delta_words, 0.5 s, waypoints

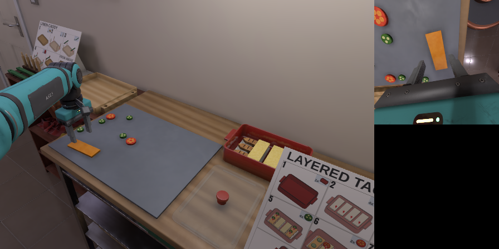R -363 542 703, 1 100 0, -48 1 -88, 59. Camera 620, 2 57 82, 100 -3 0

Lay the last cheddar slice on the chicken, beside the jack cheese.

R left 4 down 56 near 1 tipleft 1
